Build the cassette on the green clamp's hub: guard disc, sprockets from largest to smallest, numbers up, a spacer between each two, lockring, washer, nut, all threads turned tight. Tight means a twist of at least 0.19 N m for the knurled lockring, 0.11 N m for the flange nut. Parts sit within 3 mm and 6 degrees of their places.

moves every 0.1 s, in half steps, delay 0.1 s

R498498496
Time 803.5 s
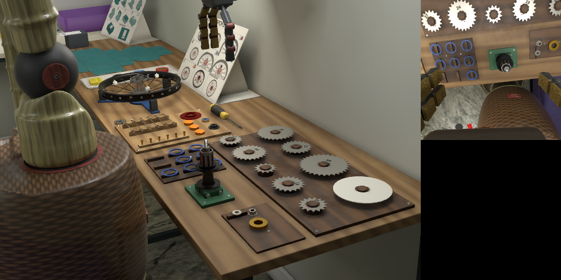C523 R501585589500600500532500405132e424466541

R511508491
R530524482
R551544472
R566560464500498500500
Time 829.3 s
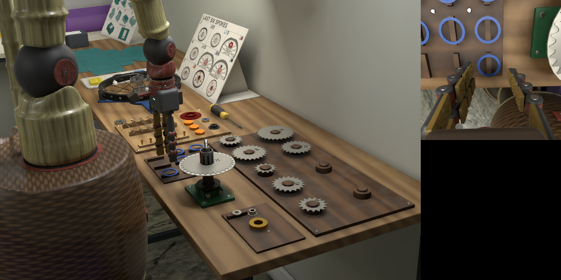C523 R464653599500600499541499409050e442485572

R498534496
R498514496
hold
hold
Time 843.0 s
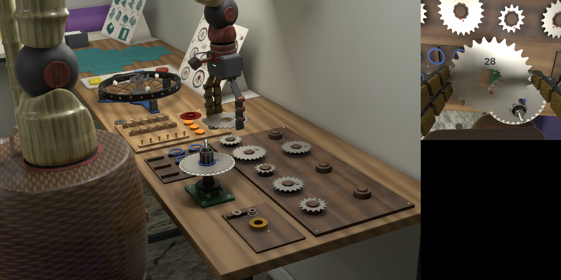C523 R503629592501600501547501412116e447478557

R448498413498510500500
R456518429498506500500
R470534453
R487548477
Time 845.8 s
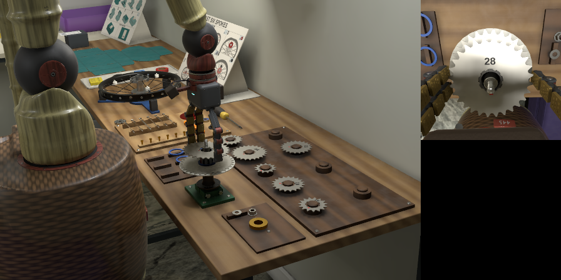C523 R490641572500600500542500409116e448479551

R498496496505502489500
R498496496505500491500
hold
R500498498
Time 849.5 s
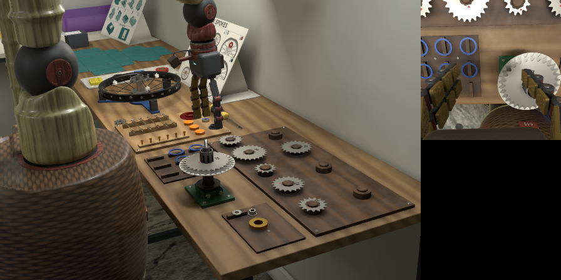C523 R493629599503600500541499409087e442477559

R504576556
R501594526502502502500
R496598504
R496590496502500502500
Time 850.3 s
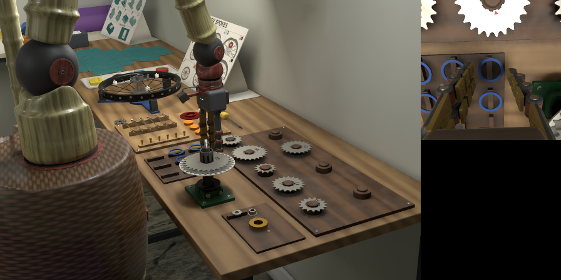C523 R494658612500600500540500409050e460496580

hold
hold
R500508498
R500516498
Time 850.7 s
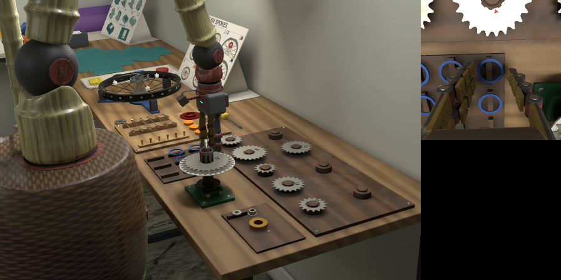C523 R494659612500600500540500409050e461497580

R498518498
R500514500
R498506498
hold
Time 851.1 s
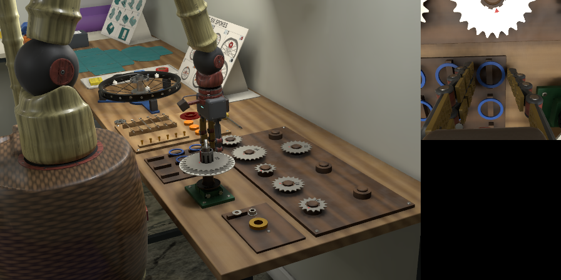C523 R494663612500600500540500409050e462500582

hold
R500498498500500500488
R500498498
hold
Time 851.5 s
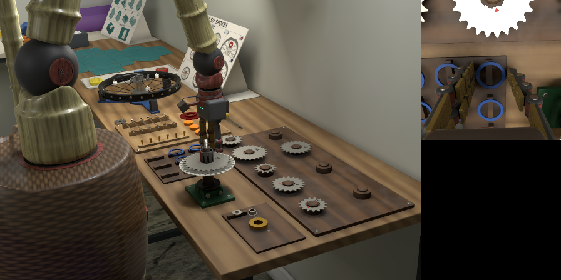C523 R494664612500600500540500409050e462500582

hold
hold
hold
hold
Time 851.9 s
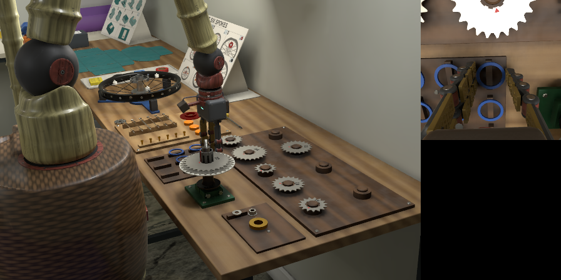C523 R494664612500600500540500409044e462500582

hold
R498494498500500500493
R498482498500500500504
R500466496
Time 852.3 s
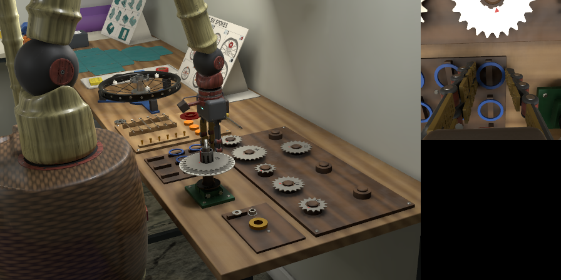C523 R494663612500600500540500409043e462499582

R498444486
R497426476
R495414460
R494408448
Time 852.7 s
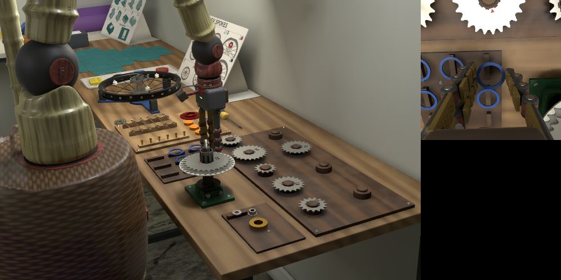C523 R494653610500600501540500409043e457492576

R495406442
R495408440
R494416434
R493426424
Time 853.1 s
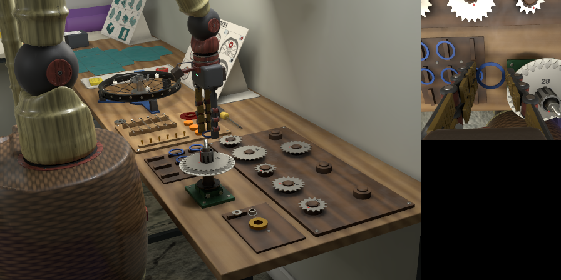C523 R493635599500600501541501409043e446480561

R492448410
R491472400
R490502411
R492526430
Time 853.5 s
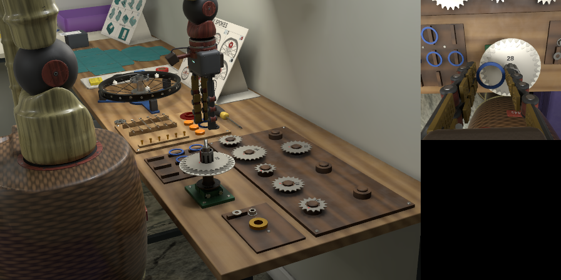C523 R491624579500600501541501409043e436473546

R495544460
R496548484
R498540496
R498524498
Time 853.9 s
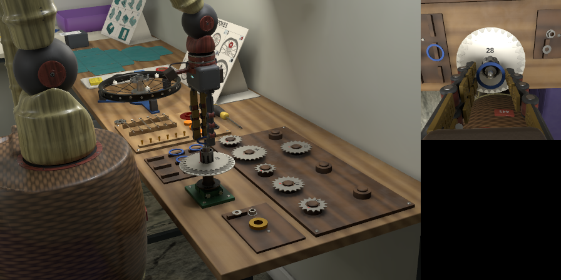C523 R490633572499600500540500409043e442476548

R498510496
hold
hold
hold
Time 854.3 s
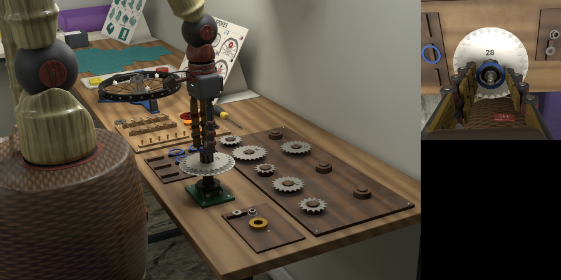C523 R490635572500600500540500409043e443477549

hold
R500502500
R500506498
R500506498
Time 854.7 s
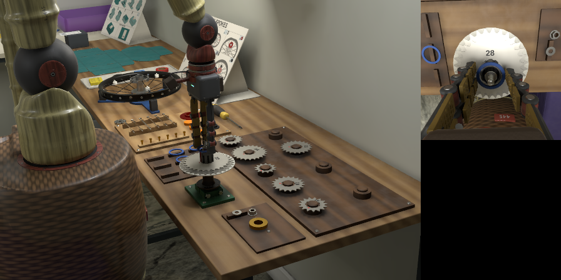C523 R490636572500600500540500409043e443477549

hold
hold
R498498498
R498502498
R500506498
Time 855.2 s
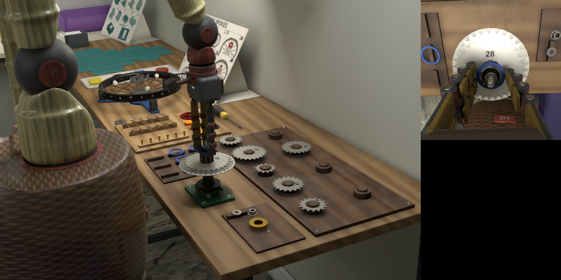C523 R490637572500600500540500409043e445478550

R500508498
R498510498
R498510498
R498510498
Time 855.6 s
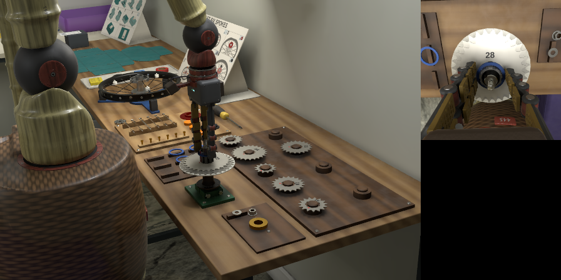C523 R490639572500600500540500409043e447479551

R500508498
R500508498
R500508498
R498510498
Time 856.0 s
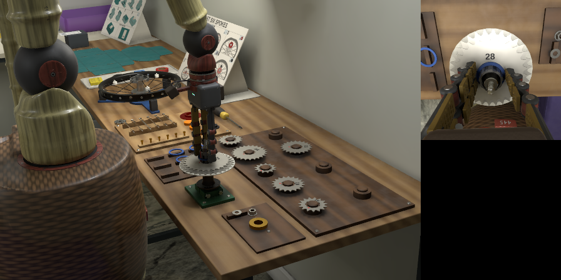C523 R490641572500600500540500409043e448480552

R498506498
hold
hold
R498498498500500500510
hold
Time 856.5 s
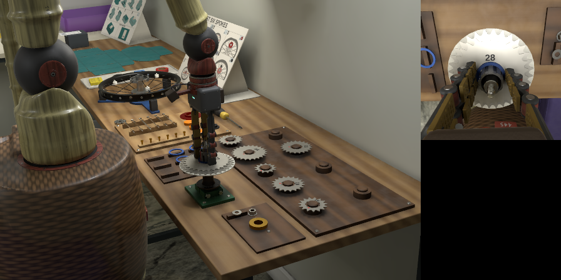C523 R490643572500600500540500409043e449481552

hold
hold
hold
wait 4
R500498496
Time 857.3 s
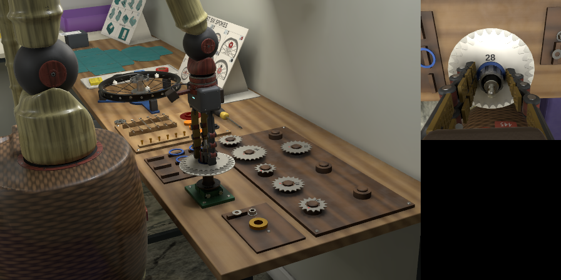C523 R490643572500600500540500409049e449481552

R500490496
R500466498
R500442498
R500424498
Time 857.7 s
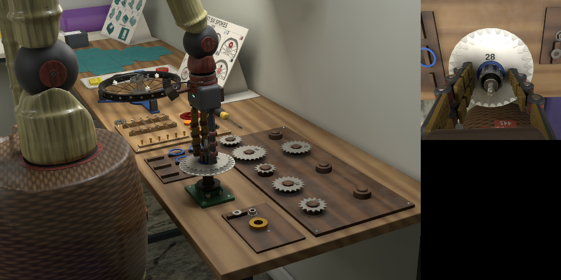C523 R490641572500600500540500409053e447479551

R503424506500500500540
R520436534500496500540
R539458560500492500540
R552484581500490502540
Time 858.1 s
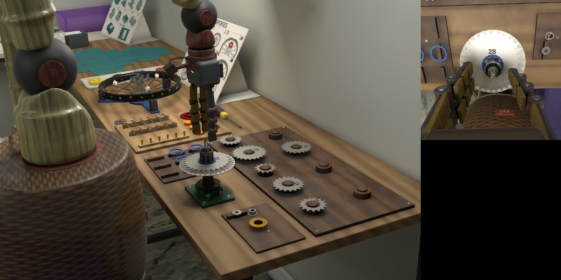C523 R493625577501600500542500409053e438474548

R552502587500490502540
R550518585500490500540
R545530579502490498540
R542544572504490500540
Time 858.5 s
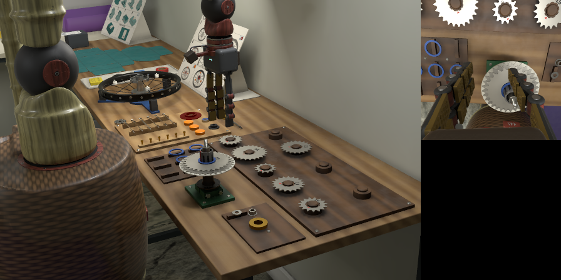C523 R504627595499600499549499413057e450479560

R540556568504490500540
R540566564502490498540
R537570562502490498534
R535570560502490498500
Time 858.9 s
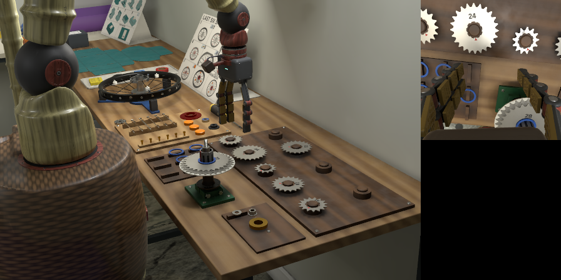C523 R513639610499600499555499416089e462491573

R532570555504490498500
R525568543504492498500
R517562526502494500500
R507546509
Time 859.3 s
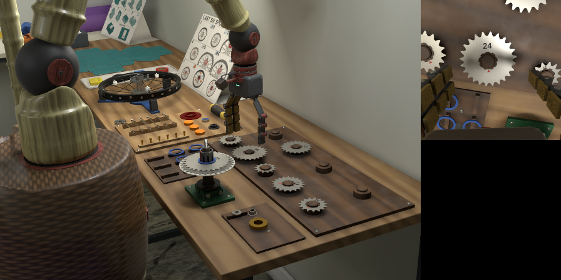C523 R519653620500600499559500420110e469501581

R500528500
R498510496
hold
R500498498
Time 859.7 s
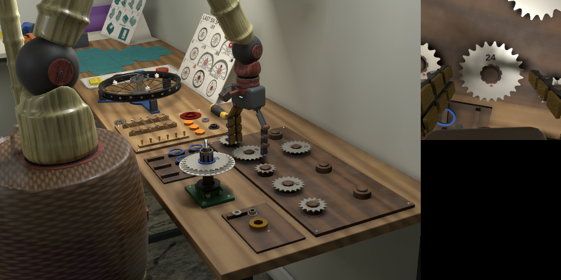C523 R520660621499600499561500420110e473506584

hold
hold
R500504498
R498512496
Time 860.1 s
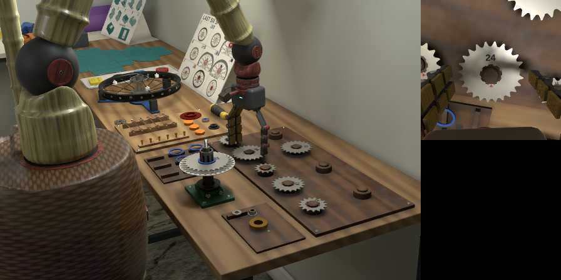C523 R520660622499600500561500420110e473506584

R498516496
R500512498
R500504498
hold
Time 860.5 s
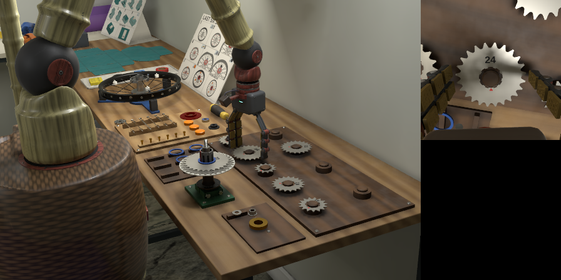C523 R520664621499600500561500420110e474508585

R498496496502500498484
hold
R498496498500500500500
hold
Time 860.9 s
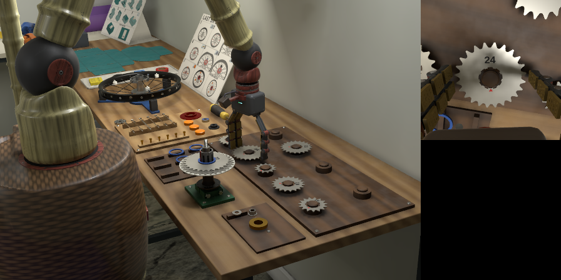C523 R520664621500600500561500420110e474508585

hold
hold
hold
hold
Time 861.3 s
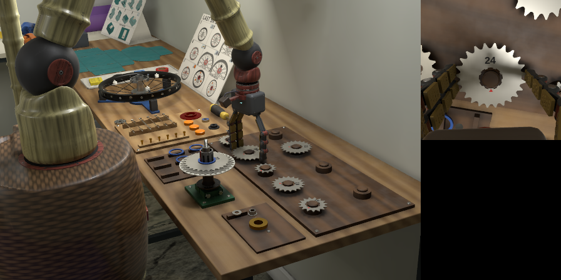C523 R520664621500600500561500420100e474508585

R498494498500500500493
R500482498500500500504
R498466496
R492446483500504500500
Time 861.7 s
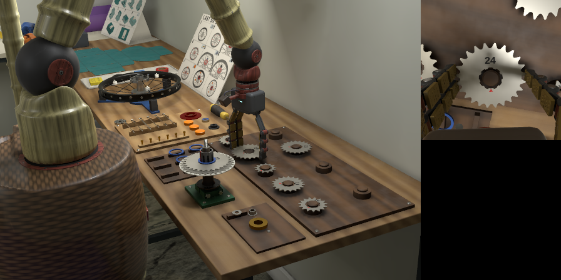C523 R520662621500600500561500420100e474508585

R482430468500508500500
R472422451500508500500
R463420438500510500500
R458422432500510502500
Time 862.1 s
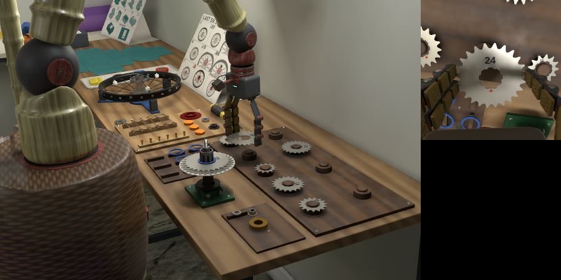C523 R516648614501600500557500418100e467497577

R458422432498510502500
R460426430498510502500
R458432428498510502500
R453442421498510502500
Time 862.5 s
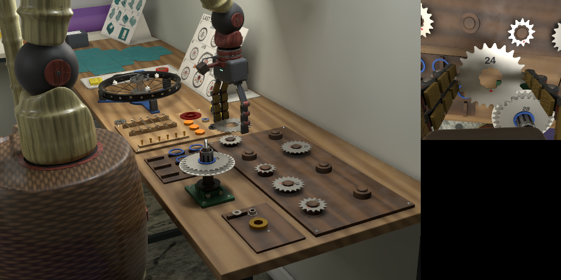C523 R507633600501600501550501414100e455484564

R450454413498510500500
R447472407498510500500
R445488410498508502500
R453510423496506502500
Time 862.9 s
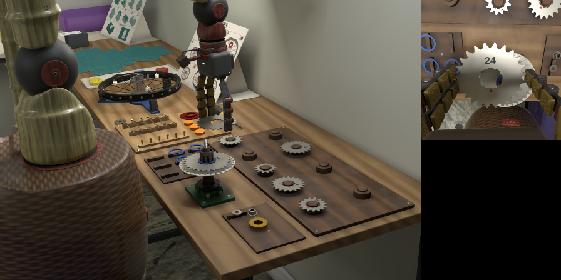C523 R495626580500600501543501410100e439474549

R465528440496506500500
R480544466
R492550487
R498540496
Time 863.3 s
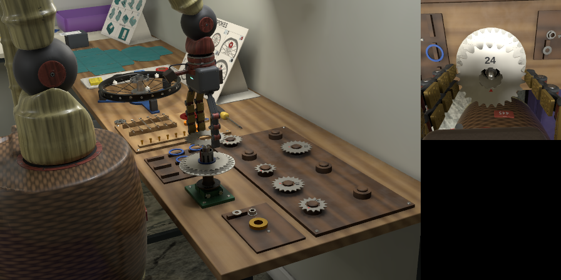C523 R490634572500600499541500409100e442476549

R498526498
R498508496502500500500
hold
R498496496
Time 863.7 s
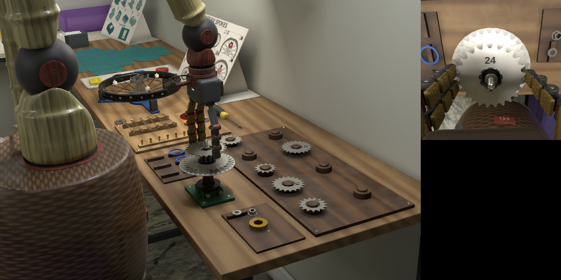C523 R490638572500600500541500409100e445478550

hold
hold
hold
R500498498
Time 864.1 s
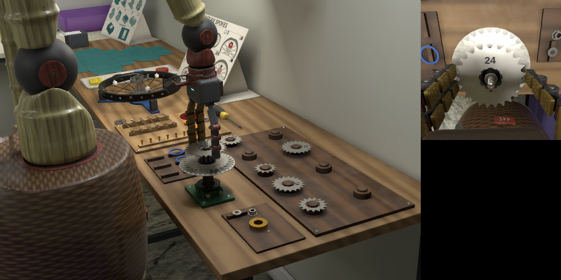C523 R490638572500600500541500409100e445478550

R500504498
R500506498
hold
hold
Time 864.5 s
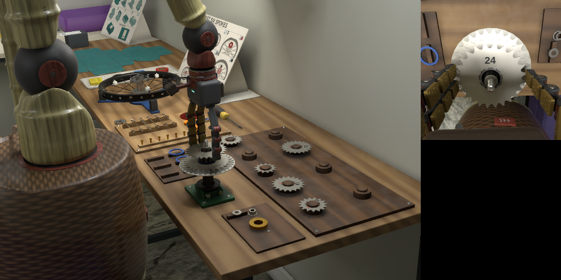C523 R490639572500600500541500409100e446479550

hold
R500500498
R500506498
R500508498
R498508498
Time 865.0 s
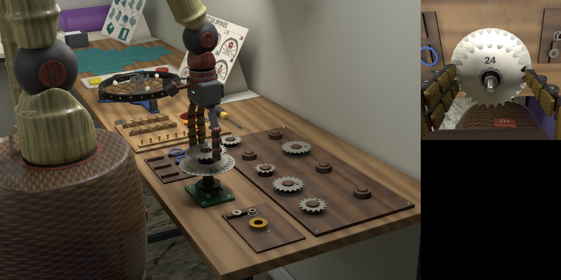C523 R490640572500600500541500409100e447479551

R498508498
R498510498
R500510498
R500508498
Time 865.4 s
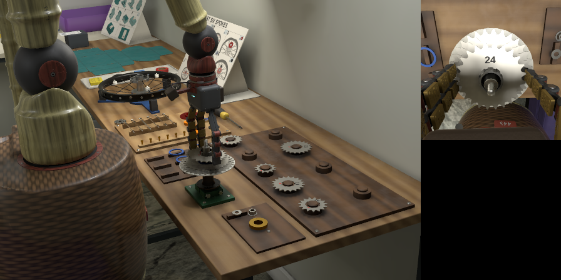C523 R490643572500600500541500409100e449481552

R500508498
R500508498
hold
hold
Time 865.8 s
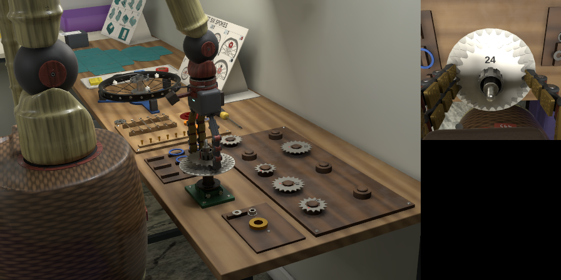C523 R490645572500600500541500409100e451482553

hold
hold
hold
hold
hold
hold
R500498498500500500510
R500498498500500500509
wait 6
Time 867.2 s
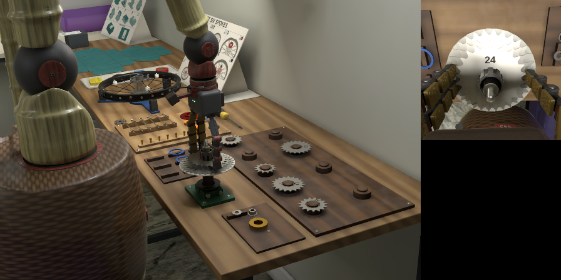C523 R490645572500600500541500409100e451482553

hold
R496496496
R498484496
R498462498
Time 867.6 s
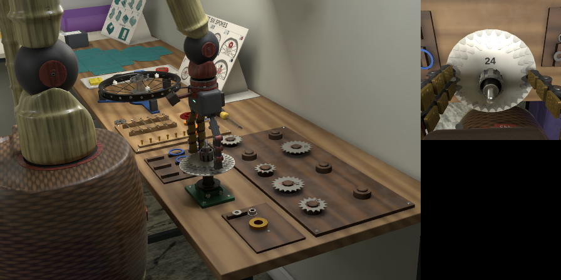C523 R491645572500600500541500409109e451482553

R500440498
R498428498
R491430513500504500460
R481442548500510500460
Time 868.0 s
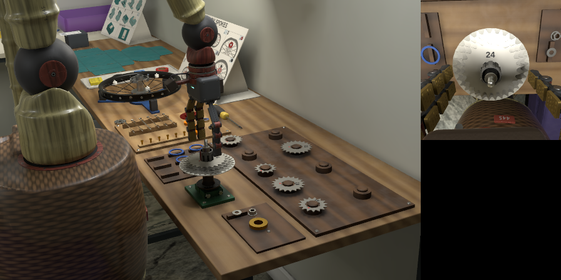C523 R490633572500600500541500409109e439475547

R469462582500516500460
R461482601500520502500
R458496608502520502500
R456500606502520502500
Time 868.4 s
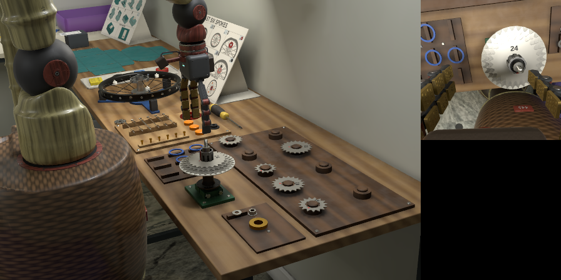C523 R484626590501600499529499404106e435474553

R458498606502520502460
R456498606504520502460
R456500606504520502464
R456504606504520502500
